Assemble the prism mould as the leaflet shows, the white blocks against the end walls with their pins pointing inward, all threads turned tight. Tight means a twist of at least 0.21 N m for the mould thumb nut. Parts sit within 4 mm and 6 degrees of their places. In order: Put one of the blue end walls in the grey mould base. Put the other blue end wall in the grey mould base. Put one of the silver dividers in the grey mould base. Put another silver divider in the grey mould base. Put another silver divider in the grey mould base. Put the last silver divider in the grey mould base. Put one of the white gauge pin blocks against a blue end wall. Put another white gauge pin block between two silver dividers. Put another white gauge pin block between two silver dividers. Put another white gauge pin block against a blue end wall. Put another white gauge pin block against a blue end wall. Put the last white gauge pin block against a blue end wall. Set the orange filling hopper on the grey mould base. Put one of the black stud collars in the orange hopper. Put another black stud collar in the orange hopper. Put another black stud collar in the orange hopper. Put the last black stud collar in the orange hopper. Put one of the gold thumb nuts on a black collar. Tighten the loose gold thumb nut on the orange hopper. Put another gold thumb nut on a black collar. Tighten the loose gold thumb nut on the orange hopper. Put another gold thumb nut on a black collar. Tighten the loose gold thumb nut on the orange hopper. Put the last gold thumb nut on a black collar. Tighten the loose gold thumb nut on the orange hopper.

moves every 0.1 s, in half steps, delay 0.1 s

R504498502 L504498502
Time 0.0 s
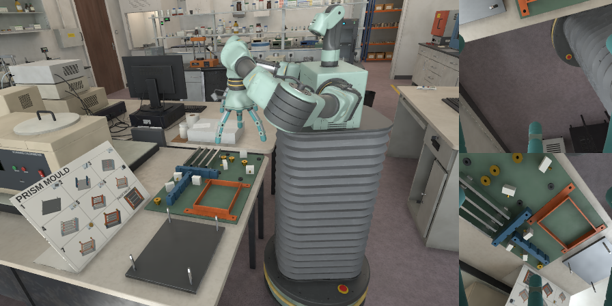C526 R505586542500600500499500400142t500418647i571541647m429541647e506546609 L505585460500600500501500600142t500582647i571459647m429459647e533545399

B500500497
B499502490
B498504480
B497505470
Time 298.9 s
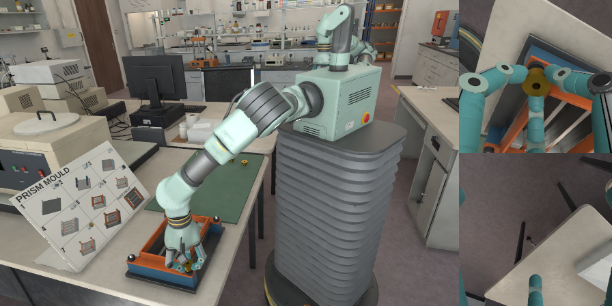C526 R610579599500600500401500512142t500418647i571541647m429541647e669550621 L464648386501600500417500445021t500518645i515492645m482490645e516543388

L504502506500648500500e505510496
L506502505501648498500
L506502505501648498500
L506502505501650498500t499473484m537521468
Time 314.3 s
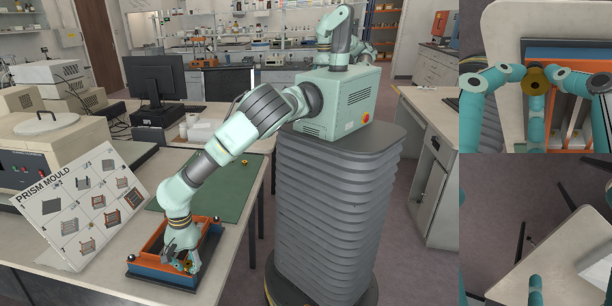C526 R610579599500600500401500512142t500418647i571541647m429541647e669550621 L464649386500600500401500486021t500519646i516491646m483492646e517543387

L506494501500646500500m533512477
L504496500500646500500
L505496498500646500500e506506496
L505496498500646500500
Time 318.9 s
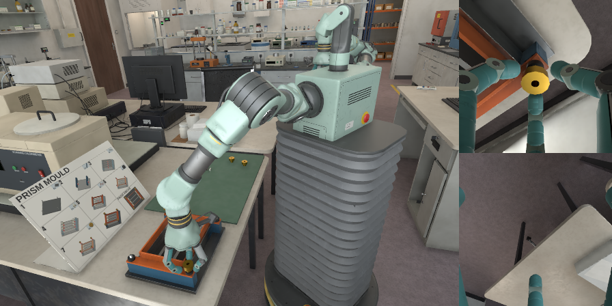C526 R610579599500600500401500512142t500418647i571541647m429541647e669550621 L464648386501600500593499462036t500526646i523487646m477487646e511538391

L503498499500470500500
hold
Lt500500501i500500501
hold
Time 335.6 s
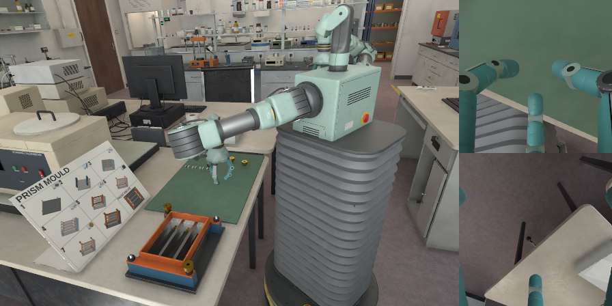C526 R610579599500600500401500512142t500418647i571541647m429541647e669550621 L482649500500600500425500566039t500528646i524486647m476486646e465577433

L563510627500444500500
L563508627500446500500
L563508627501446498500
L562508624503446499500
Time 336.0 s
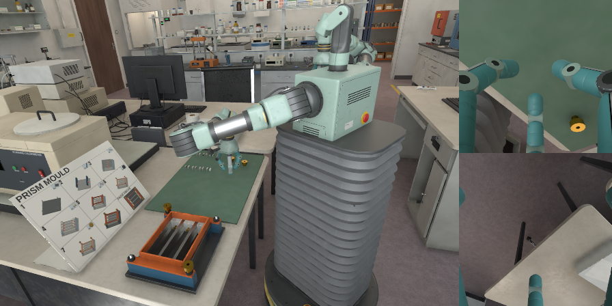C526 R610579599500600500401500512142t500418647i571541647m429541647e669550621 L493651523500600499407500537039t500528646i524486647m476486646e460589461

L560510619502448501500
L557510612502450501500
L551510603500456500500e532520618
L545510588500460500500e530508599
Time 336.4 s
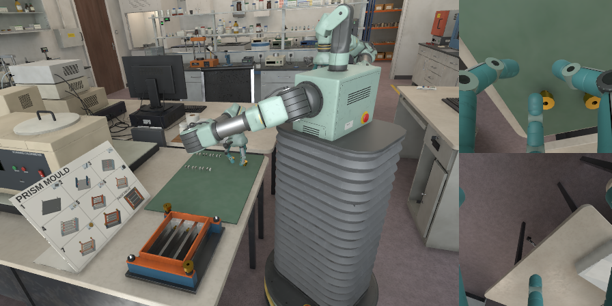C526 R610579599500600500401500512142t500418647i571541647m429541647e670550621 L503653544500600500400500506039t500528646i524486647m476486646e464598486

L533510567500470500500e522496574
L522510545502480501500e516494551
L511506522502490501500
L505502507
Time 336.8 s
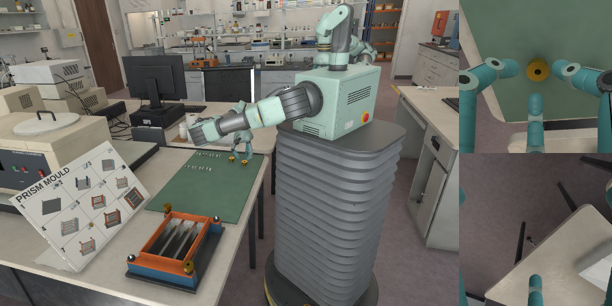C526 R611579599500600500401500512142t500418647i571541647m429541647e670550621 L509656558500600499401500486039t500528646i524486647m476486646e469598501

hold
hold
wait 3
L498498495
hold
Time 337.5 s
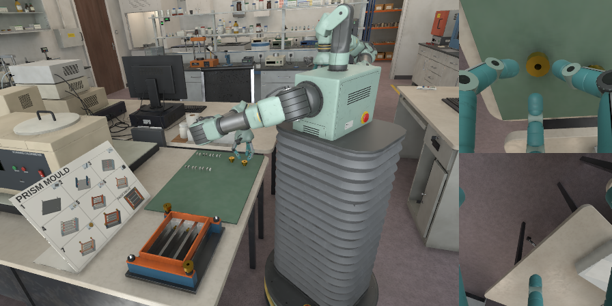C526 R610579599500600500401500512142t500418647i571541647m429541647e670550621 L510656559500600500401500485039t500528646i524486647m476486646e469598502

hold
hold
hold
L496514498501498498500
L495530497
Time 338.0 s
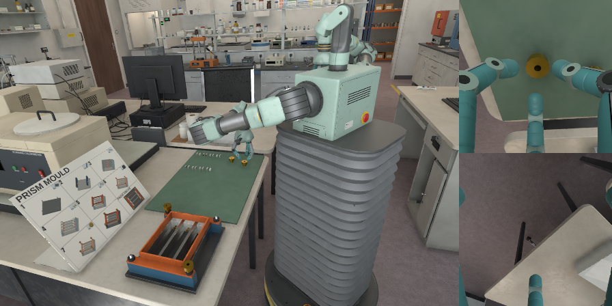C526 R610579599500600500401500512142t500418647i571541647m429541647e670550621 L510656559500600500401500485039t500528646i524486647m476486646e469598502

L495540497
L499536497
L500522500
L501510498
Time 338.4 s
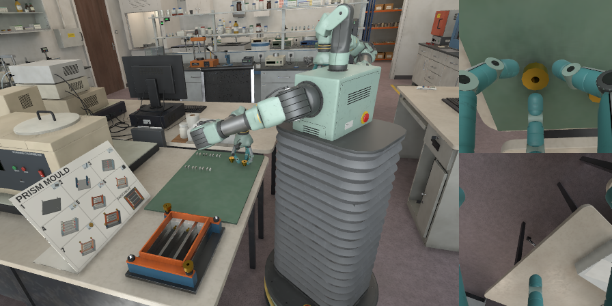C526 R610579599500600500401500512142t500418647i571541647m429541647e670550621 L509663559501600500401501484039t500528646i524486647m476486646e470602500

hold
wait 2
Lt500493501i492504500m507504501
Lt500498499i495503498m503502499
Lt500487495i482510492m517510493
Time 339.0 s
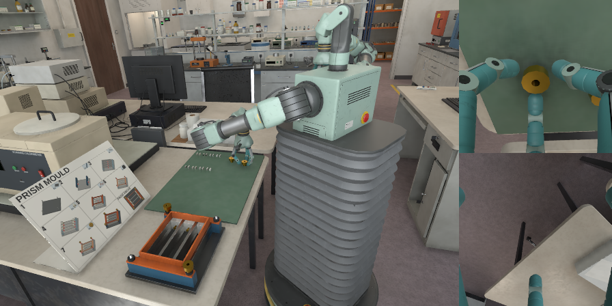C526 R610579599500600500401500512142t500418647i571541647m429541647e670550621 L509664559500600500401500484037t500527646i523487647m477487646e470603500

Lt500495500i496503500m505503500
Lt500502501i502499501m499499501
Lt500491496i487507493m514508493
Lt500479488i472516480m528516480
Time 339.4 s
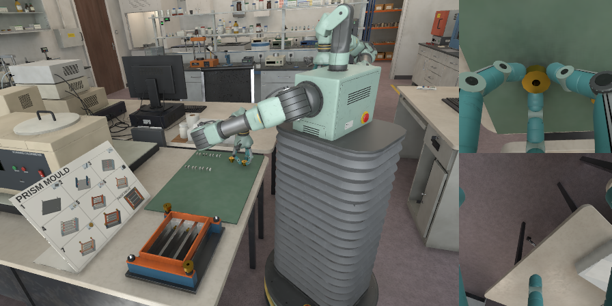C526 R610579599500600500401500512142t500418647i571541647m429541647e670550621 L509663559500600500401500484026t500522646i518490646m482489647e470603500

Lt500471483i465519472m535520471
L499492497t500473484i467517474
L499482497
L489474490500492500500
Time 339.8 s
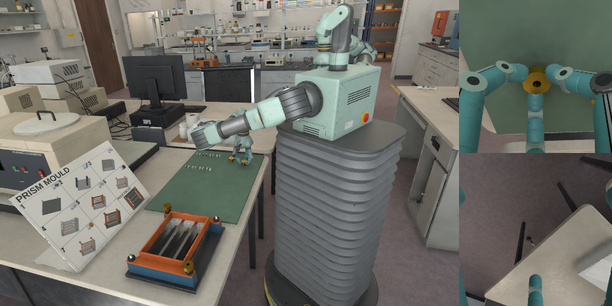C526 R610579599500600500401500512142t500418647i571541647m429541647e670550621 L509664559500600500401500484021t500520645i516493644m484490645e470603500

L473468475500480500500t500475485
L448468453500464500500i467516474
L425468432500450500500
L410472418500440500500
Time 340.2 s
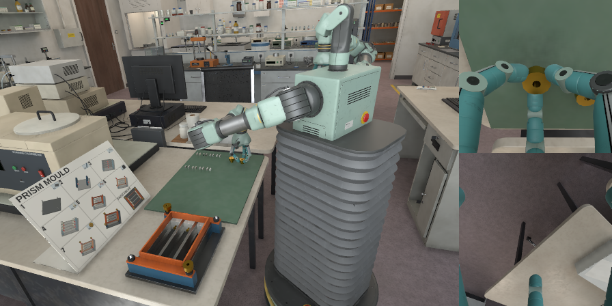C526 R611579599500600500401500512142t500418647i571541647m429541647e670550621 L505659556500600500403500474021t500519644i516493644m484490645e467600496

L402474411500434500500
L398474409500432500500
L398476409500432500500
L402476407500432500500i466515474m533521472
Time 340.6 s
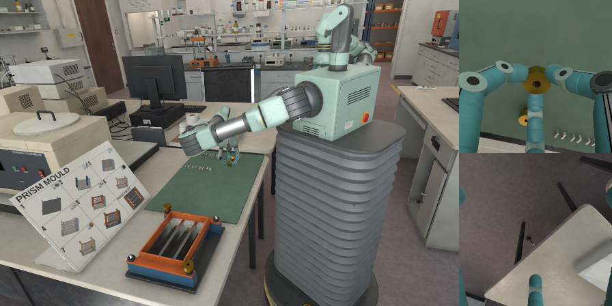C526 R610579599500600500401500512142t500418647i571541647m429541647e670550621 L488654541500600500420501440021t500519644i516492644m484490645e462597475

L409478402500430500500
L422478393499430502500
L439476383497430501500
L458476375497430501500
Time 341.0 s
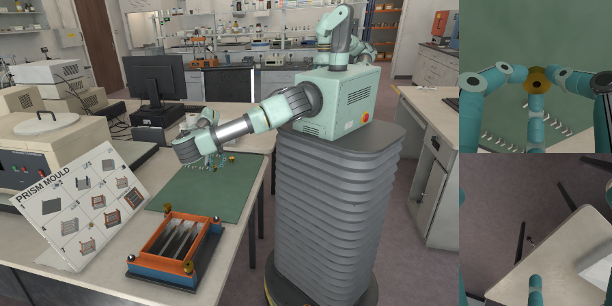C526 R610579599500600500401500512142t500418647i571541647m429541647e670550621 L472651524500600501452501412021t500519644i515492644m483491645e462592454

L475476368500432500500
L496478363500434500500
L513478361500438500500
L521482380498448499500
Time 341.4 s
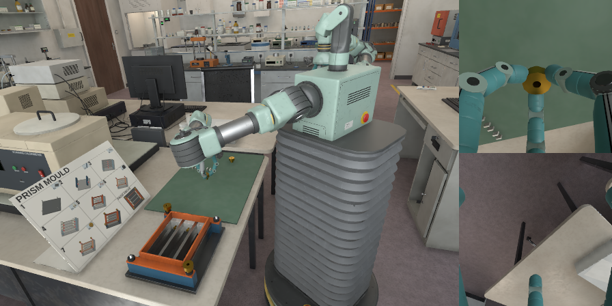C526 R610579599500600500401500512142t500418647i571541647m429541647e670550621 L466647501500600500492500400021t500519644i515492644m483491645e467582431

L520486413498464499500
L514490446500476500500
L510492463500484500500i467515475m535520471
L508494466500486500500
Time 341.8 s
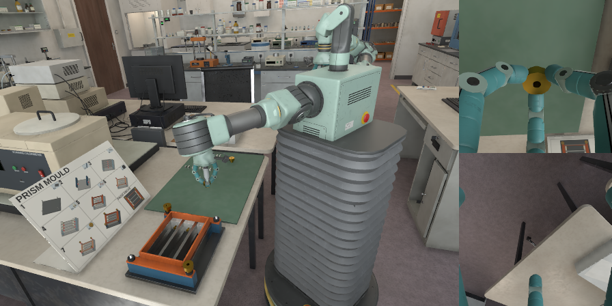C526 R610579599500600500401500512142t500418647i571541647m429541647e669550621 L469645484500600500518500402021t500519644i515492644m483491645e474566417

L508494466500488500500e517474475
L509494464500486500500e520486474
L509492464500486500500e524498472
L510492463500486500500e527510465
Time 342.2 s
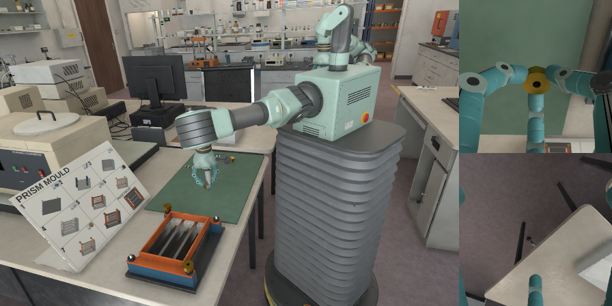C526 R610579599500600500401500512142t500418647i571541647m429541647e669550621 L471644478500600500526500403021t500519644i515492644m483491645e477561413

L510492458500484500500e535516457
L513490453500480500500e543518452
L516492447500478500500e550518447
L517492446500478500500e551514452
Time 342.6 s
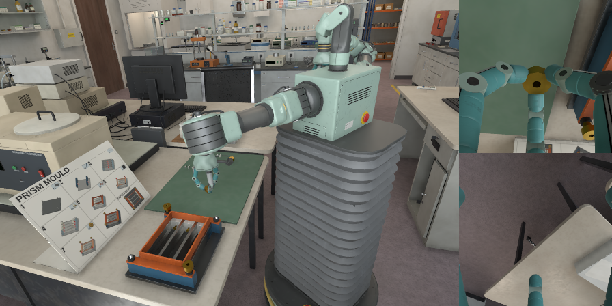C526 R610579599500600500401500512142t500418647i571541647m429541647e669550621 L472643471500600500535500406021t500519644i515492644m483491645e484562405

L515492440500476500500i466514475e557510451
L519492420500468500500e581508438
L524490400500458500500e607508427
L529496391500454500500e617504430
